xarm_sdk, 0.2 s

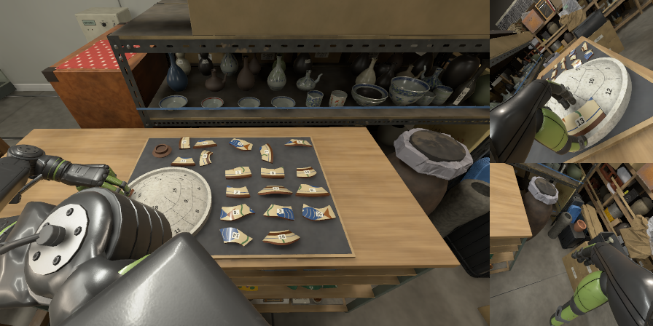R 331 -353 363, 0 0 -100, 100 0 0, 96, tips 15 -12 123, 21 106 124, 4 106 125, -13 107 122, -28 104 102. L 53 588 70, 26 -23 -94, -68 65 -35, 57, tips 15 -9 125, 24 -81 125, 7 -81 126, -10 -42 59, -22 -41 53. Base. Head 46 46. Camera 75 58 592, 49 50 -72, 71 -70 0
right.set_servo_cartesian([330.9, -352.7, 363.4, 180.0, 0.0, 90.0])
right.set_gripper_position(850)
right.move_thumb(15.0, -12.1, 123.1)
right.move_index(21.1, 105.7, 124.2)
right.move_middle(4.0, 106.3, 125.3)
right.move_ring(-12.5, 106.7, 121.6)
right.move_little(-28.1, 104.4, 102.2)
left.set_servo_cartesian([52.9, 587.6, 69.9, -159.7, 0.7, -133.6])
left.set_gripper_position(503)
left.move_thumb(15.3, -9.4, 124.6)
left.move_index(23.9, -80.9, 125.4)
left.move_middle(6.7, -81.4, 125.5)
left.move_ring(-9.9, -41.5, 58.6)
left.move_little(-22.2, -40.6, 53.4)
base.move(0.0, 0.0, 0.0)
head.move(45.5, 45.8)

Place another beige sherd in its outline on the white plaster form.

right.set_servo_cartesian([330.9, -352.7, 363.4, 180.1, 0.0, 90.0])
left.set_servo_cartesian([44.9, 593.7, 84.0, -159.7, 0.7, -133.6])
left.set_gripper_position(499)
left.move_thumb(15.3, -10.5, 124.6)
left.move_index(23.9, -82.2, 125.4)
left.move_middle(6.6, -82.7, 125.5)
left.move_ring(-9.9, -40.7, 63.4)
left.move_little(-22.2, -40.6, 56.4)
base.move(0.0, -0.1, 0.0)
head.move(45.4, 45.8)
